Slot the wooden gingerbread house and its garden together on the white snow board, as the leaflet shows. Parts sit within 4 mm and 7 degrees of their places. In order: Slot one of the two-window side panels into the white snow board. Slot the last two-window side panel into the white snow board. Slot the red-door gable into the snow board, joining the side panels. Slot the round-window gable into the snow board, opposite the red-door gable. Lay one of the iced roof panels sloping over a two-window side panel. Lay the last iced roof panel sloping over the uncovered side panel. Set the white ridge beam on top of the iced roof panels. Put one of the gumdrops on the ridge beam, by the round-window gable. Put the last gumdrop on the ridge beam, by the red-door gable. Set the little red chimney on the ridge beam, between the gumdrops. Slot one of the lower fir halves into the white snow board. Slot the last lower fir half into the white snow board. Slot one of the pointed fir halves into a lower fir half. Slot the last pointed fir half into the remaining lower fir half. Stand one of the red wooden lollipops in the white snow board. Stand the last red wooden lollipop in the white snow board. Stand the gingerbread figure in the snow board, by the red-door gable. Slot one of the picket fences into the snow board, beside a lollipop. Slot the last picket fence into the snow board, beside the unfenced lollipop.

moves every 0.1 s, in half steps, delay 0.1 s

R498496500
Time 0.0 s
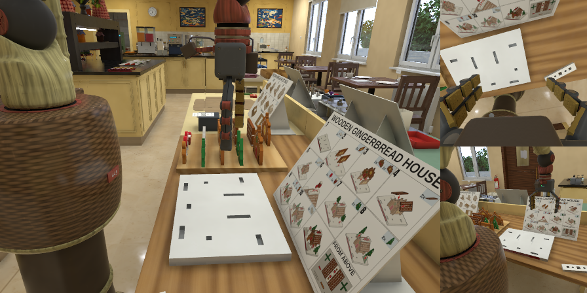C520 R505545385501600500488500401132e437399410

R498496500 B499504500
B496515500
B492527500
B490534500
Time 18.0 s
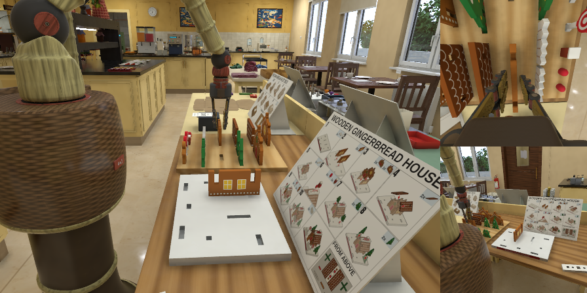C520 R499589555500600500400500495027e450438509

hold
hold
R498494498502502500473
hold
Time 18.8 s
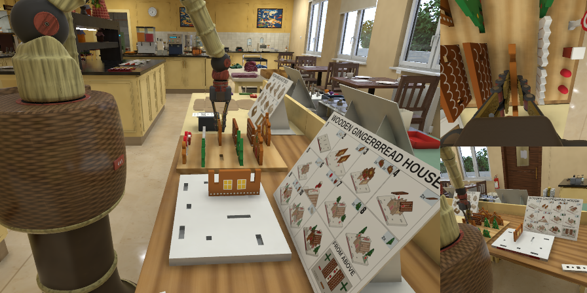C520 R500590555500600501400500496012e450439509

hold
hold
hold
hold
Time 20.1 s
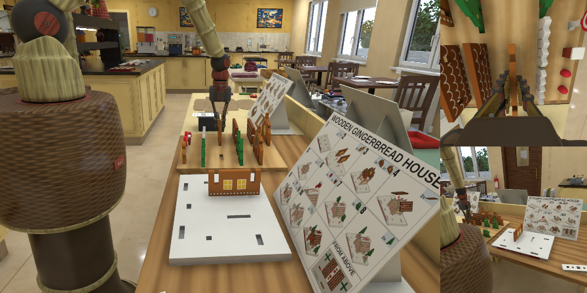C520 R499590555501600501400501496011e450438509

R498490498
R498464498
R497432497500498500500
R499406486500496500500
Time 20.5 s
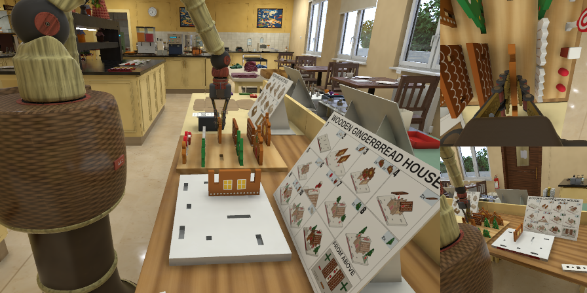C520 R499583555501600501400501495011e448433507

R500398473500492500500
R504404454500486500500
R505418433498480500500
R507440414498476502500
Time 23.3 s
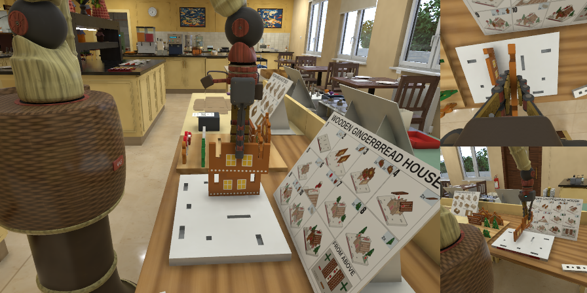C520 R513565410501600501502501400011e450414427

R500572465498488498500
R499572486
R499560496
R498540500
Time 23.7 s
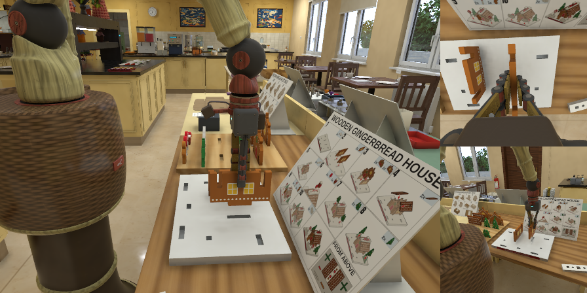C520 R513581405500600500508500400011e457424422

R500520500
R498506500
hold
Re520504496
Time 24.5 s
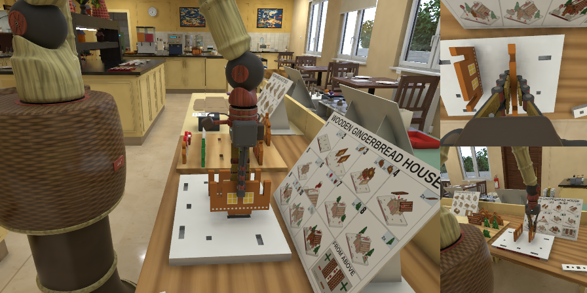C520 R513585405500600500508500400011e460426422

R498506500
hold
hold
hold
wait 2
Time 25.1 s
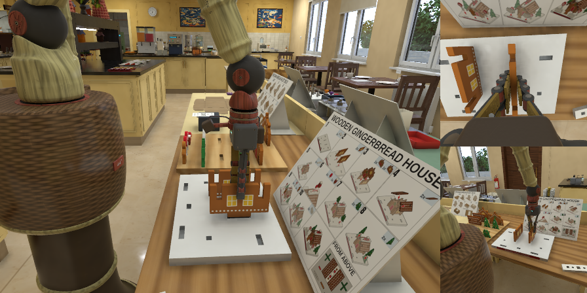C520 R513586405500600500508500400011e460427421

R498498502
hold
hold
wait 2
R498498498502500498500
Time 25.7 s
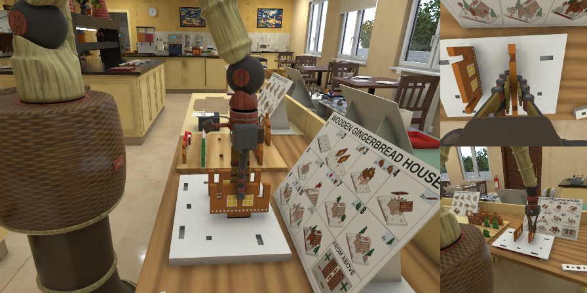C520 R513586405500600500508500400011e461427422

R498502498
R496506499
R498512500
R498514500
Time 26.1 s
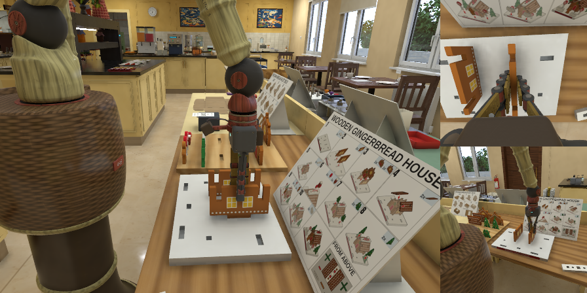C520 R513588405501600501508501400011e461428421

R498508500
hold
hold
R498498500500500500516
hold
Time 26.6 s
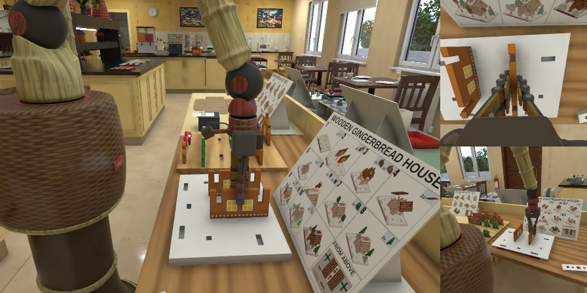C520 R513589405501600501508500400011e462429421

hold
hold
hold
hold
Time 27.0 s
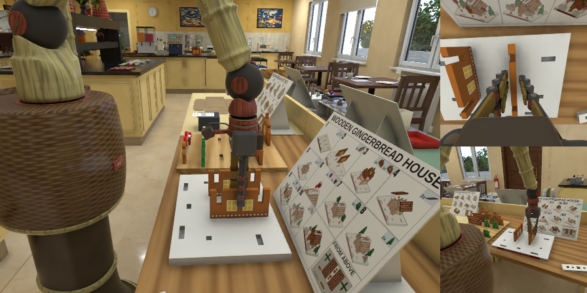C520 R513590405501600501508501400027e462429421

hold
hold
R498464502
R500430510500496500500
R505410530500486500500
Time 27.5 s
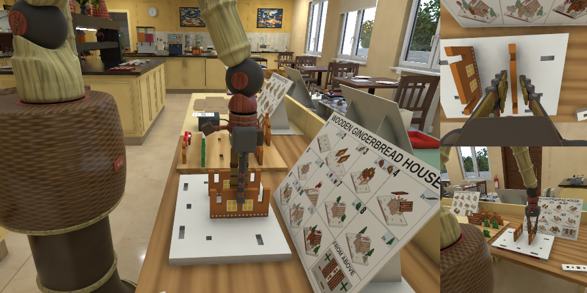C520 R514583406501600501509500400027e459424422

R508414554500476500500
R516434570500470500500
R518460582500466502500
R521474585500462502500
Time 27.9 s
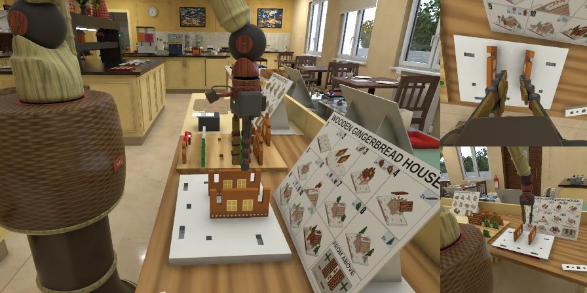C520 R516569420501600500530500405027e454415432

R521478583502462500500
R518478582502464500500
R515478583502464500500
R517478582502462500500
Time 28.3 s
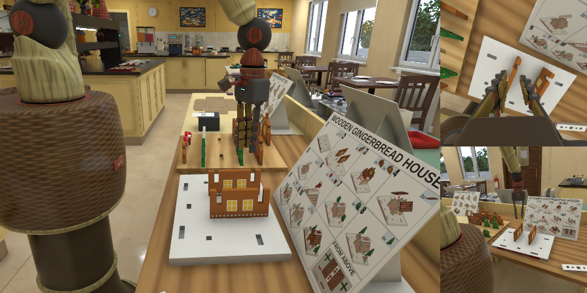C520 R521565437500600500552500415027e454414440

R517480582502462500500
R518480582502462500500
R518478582502464500500
R518478582502464500500
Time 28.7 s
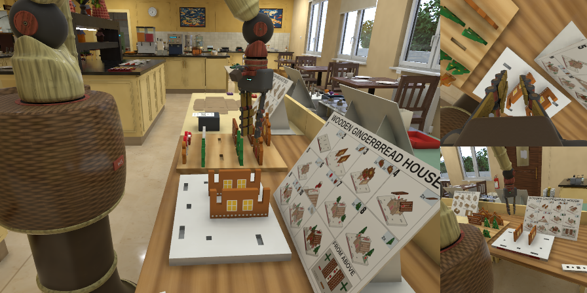C520 R526560458500600500577500436027e454413452

R517478582502464500500
R517478582502464500500
R517478582502462500500
R518478582502462500500
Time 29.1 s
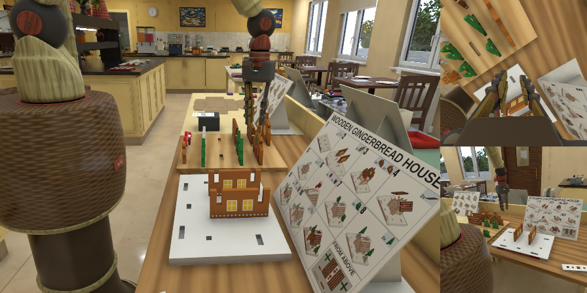C520 R530556476500600500592500460027e455414461

R518480580502464500500
R516478580502464500500
R517480582502464500500
R516494580502464500500
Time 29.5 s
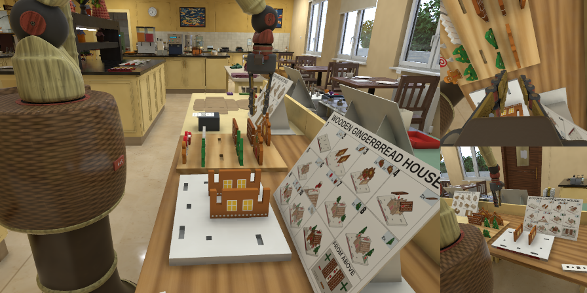C520 R534552495500600500599500487027e456416470

R514516571502466500500
R511542547502478500500
R505556521502490500500
R498540502
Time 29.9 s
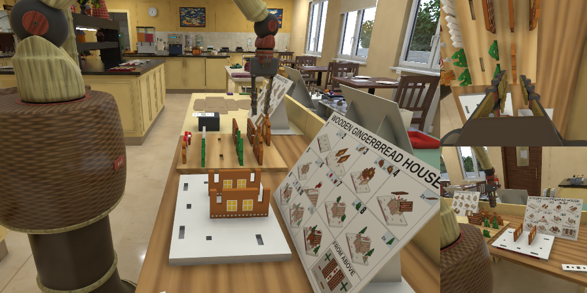C520 R537561507499600500600501505027e461424477

hold
hold
hold
hold
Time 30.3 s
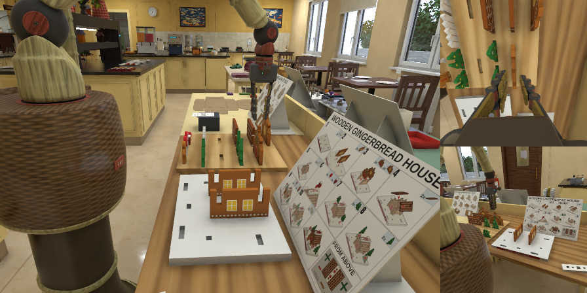C520 R537562506500600501600500505027e461425477

hold
R500498498
hold
R499496496
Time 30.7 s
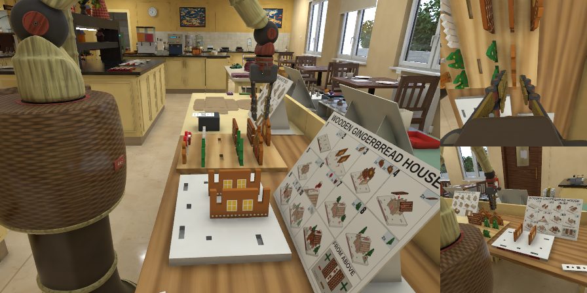C520 R537563506500600501600500505027e461425477

hold
R498496498
hold
R498510498
R498532498
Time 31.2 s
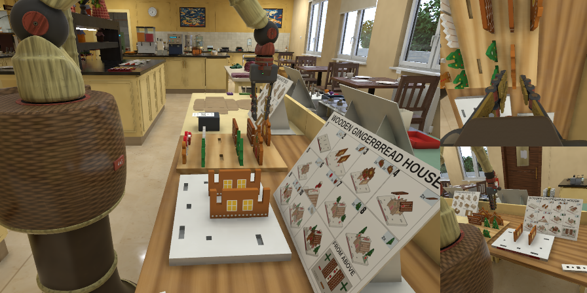C520 R537563506500600501600500505027e462426477

R497552497500500498500
R497558497
R497556497
R495554497500500498500
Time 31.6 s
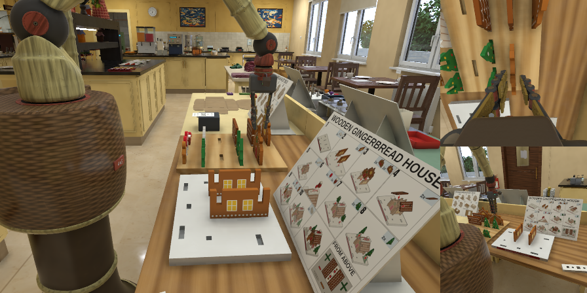C520 R537575506500600501600500505027e466433478

R498540498
R498516498
R498498498
R495496497500500500473
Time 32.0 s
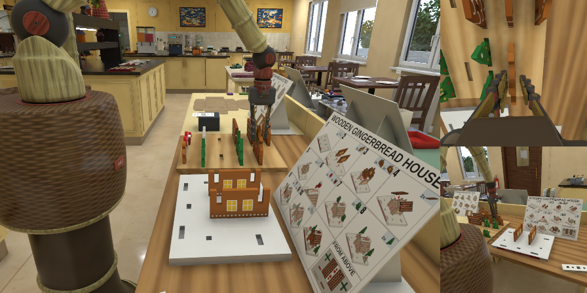C520 R537582506501600500600499505027e468437479

hold
hold
hold
hold
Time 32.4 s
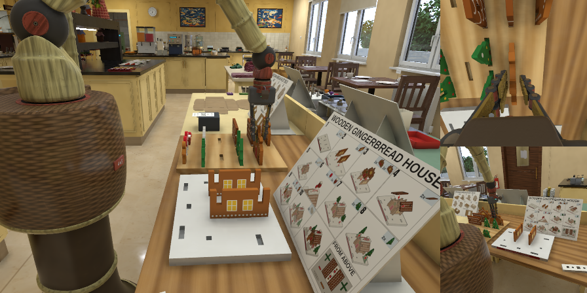C520 R537582506501600500600499505027e468437479

hold
hold
hold
hold
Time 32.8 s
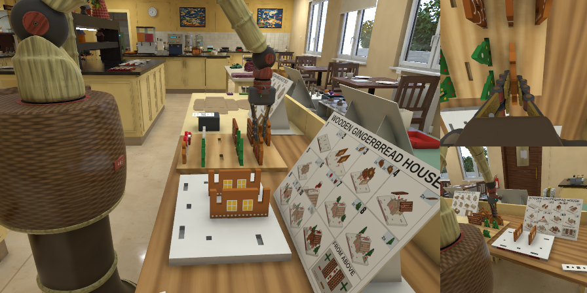C520 R537582506501600500600499505012e468437479

hold
hold
hold
hold
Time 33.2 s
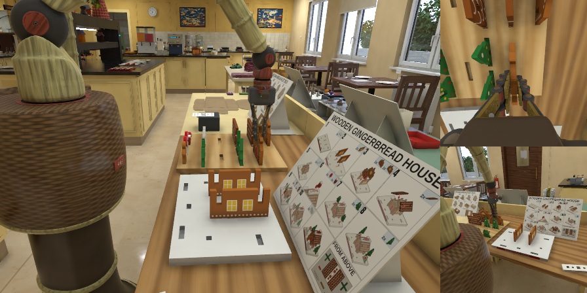C520 R537582506501600500600499505011e468437479

hold
R496494499
hold
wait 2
R498464498
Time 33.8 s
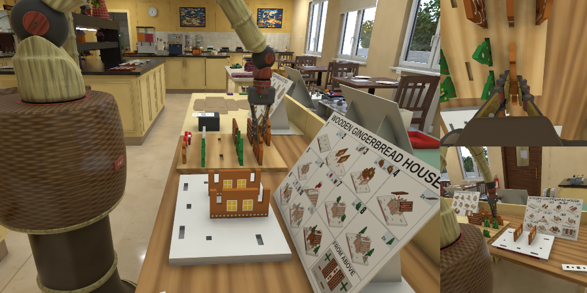C520 R537582506501600500600499505011e468436479

R497430497
R493404487
R486400474500498500500
R482406457
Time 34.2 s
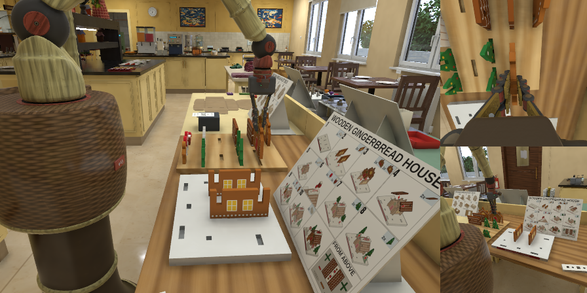C520 R536568504501600500600499505011e461424476

R476420438
R466440424
R462456412
R458472407
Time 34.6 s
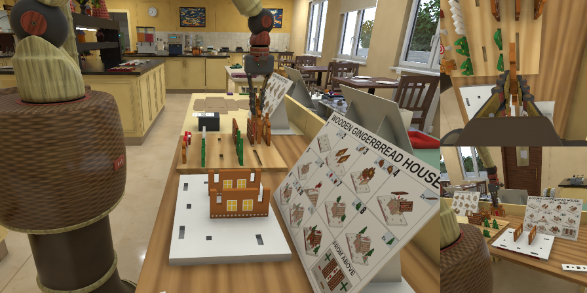C520 R530553490502600501600498506011e451412466

R458480405
R458482403498498500500
R458482403
R456482403
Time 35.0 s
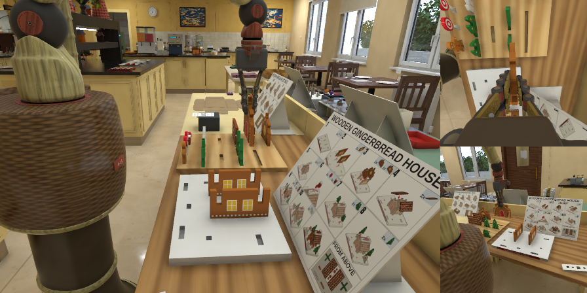C520 R521548470502600501600498506011e444405455

R456482403
R458482405
R458482405
R458482403497498503500
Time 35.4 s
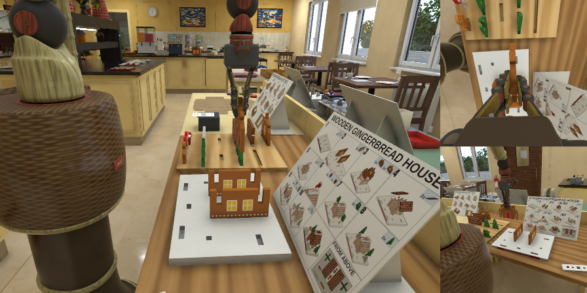C520 R512545449502600501600498506011e436400446

R458484403
R458486403
R458492407
R466516422
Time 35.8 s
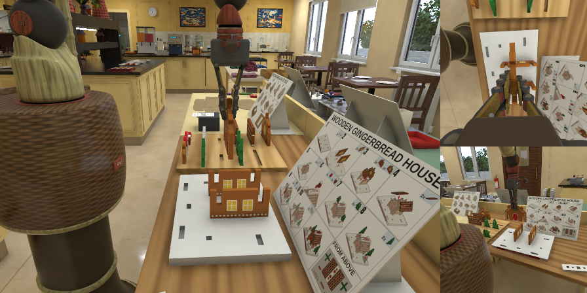C520 R504542428501600500600499507011e430397438

R472544441498498500500
R484558467
R495554489
R498538498
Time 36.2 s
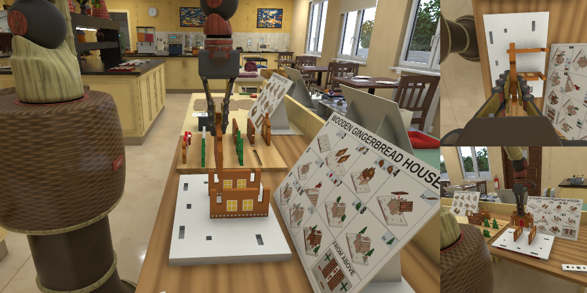C520 R499552418501600500600499508011e435402433

R496520501
R496506499
R496500499
hold
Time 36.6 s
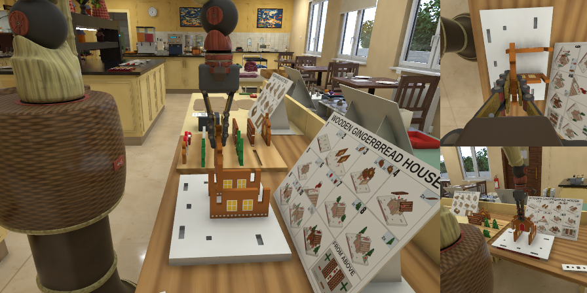C520 R499557418501600499600499508011e437403433

hold
hold
hold
hold
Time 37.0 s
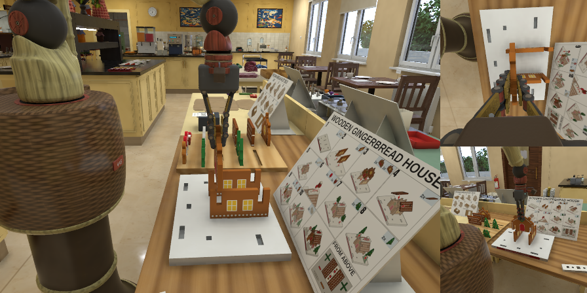C520 R499557418501600499600499508011e437404433

hold
R498498500
hold
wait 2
R498500498
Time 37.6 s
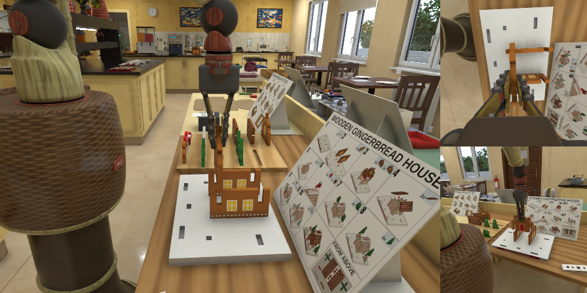C520 R499557418501600499600499508011e437404433

R498506498500502500500
R498510498
R500510498500500500500
R500516498
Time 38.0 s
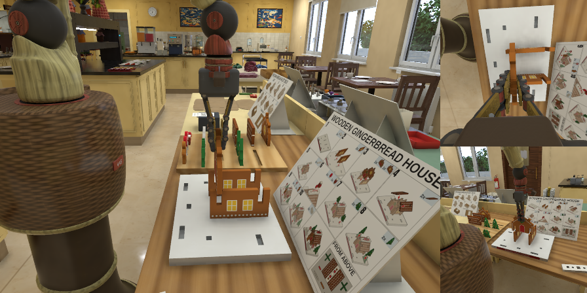C520 R499560418500600499600500507011e439405433

R498524498
R498534500
R498542500
R498546500
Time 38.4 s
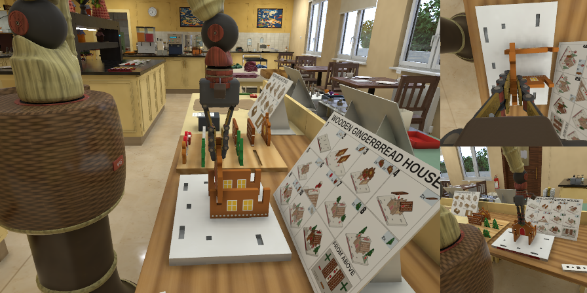C520 R499568418500600499600500507011e444410431

R498546498
R498544498
R498540498
R498522500
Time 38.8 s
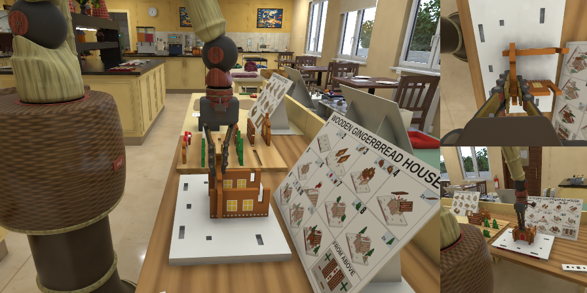C520 R499578418500600499600500508011e451417430

R498504500
hold
hold
R498500500500500500516
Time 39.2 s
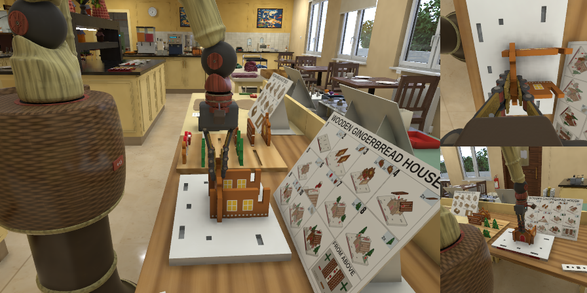C520 R499579418501600499600499508011e451417430

hold
hold
hold
R498496498
hold
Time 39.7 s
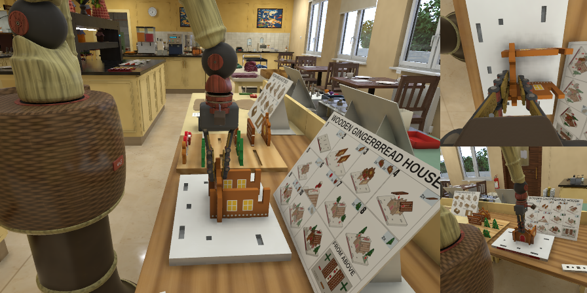C520 R500580418500600499600500508027e451417430

hold
hold
hold
R498464500
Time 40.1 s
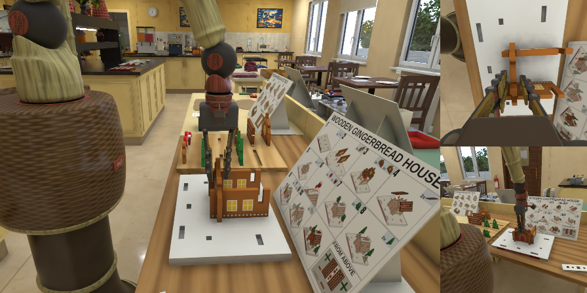C520 R499579418501600499600500508027e451417430

R501428506
R506404519
R508404537
R522418561
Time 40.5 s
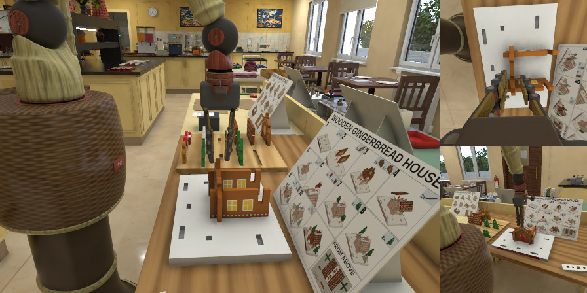C520 R501562422501600499600499508027e441406435

R531440581
R538464596
R539480602
R538490604502502502500
